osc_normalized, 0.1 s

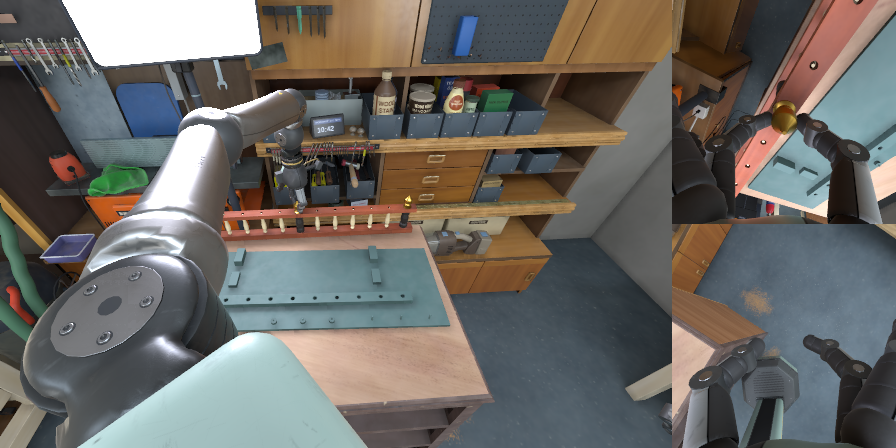R 533 -203 220, 43 -1 -90, -2 -100 0, 40, tips 0 -30 145, 23 102 129, 0 28 147, -23 103 129. L 500 679 134, 0 0 -100, -22 -98 0, 21, tips 0 20 145, 23 -101 130, 0 -18 146, -23 -98 133. Base. Head 48 42. Camera 112 64 701, 49 55 -67, 74 -67 0

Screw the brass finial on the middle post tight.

[0.000, 0.000, 0.000, 0.000, 0.000, 0.000, 0.36, 0.000, 0.000, 0.000, 0.000, 0.000, 0.000, 0.000, 0.000, 0.000, 0.000, 0.000, 0.000, 0.000, 0.000, 0.000, 0.008, -0.009, -0.345, 0.92, 0.000, -0.014, -0.009, 0.000, 0.006, 0.005, 0.000, 0.025, -0.017, 0.000, 0.014, 0.014, 0.000, 0.000, 0.000, 0.000, 0.000]
